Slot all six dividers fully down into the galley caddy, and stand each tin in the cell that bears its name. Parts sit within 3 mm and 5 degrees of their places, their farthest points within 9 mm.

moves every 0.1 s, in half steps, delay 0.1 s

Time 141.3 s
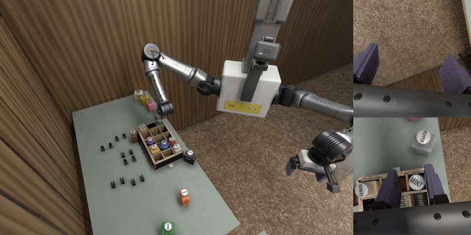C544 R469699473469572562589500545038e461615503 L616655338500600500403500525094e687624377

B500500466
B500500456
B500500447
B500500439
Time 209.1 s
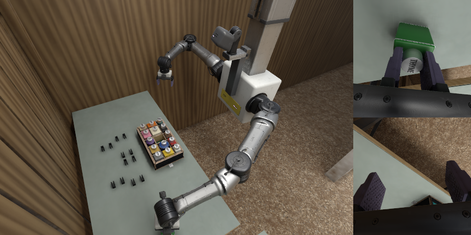C544 R477696548500600500598500481094e524642615 L488717311500600500600500503030e559661350

L501448504500498500500
L496418522500494500500
L493410542500492500500
L490422570500490500500e529452485
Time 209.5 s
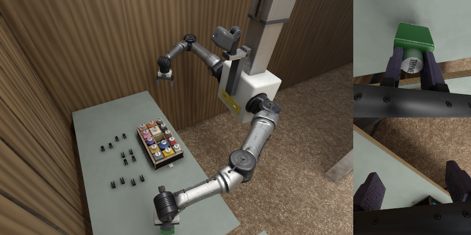C544 R477696548500600500598500481094e524642615 L488708313500600500600500505030e561657349

L488444592500490500500e524462488
L487466604500490500500e512472493
L485478610502490501500e502482499
L485482612502490499500e495488505
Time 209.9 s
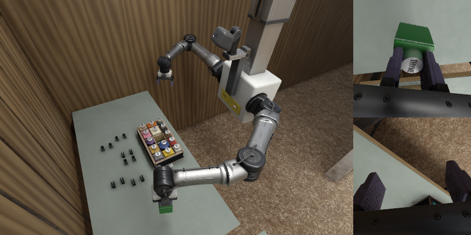C544 R477696548500600500598500481094e524642615 L485694333499600499599501513030e566648346

L485484610502490499500e487488509
L485486610500490500500e480484513
L483486611500490500500
L485484612500492500500
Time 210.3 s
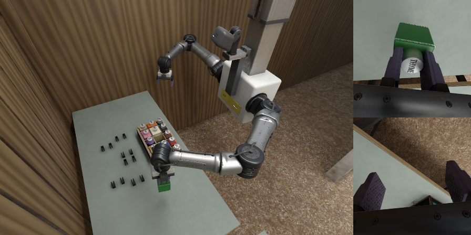C544 R477696548500600500598500481094e524642615 L482691356499600499598501520030e564645347

L485484610502492501500
L485484610502490501500
L484486609501490498500e460486535
L483484611500490500500e456480540
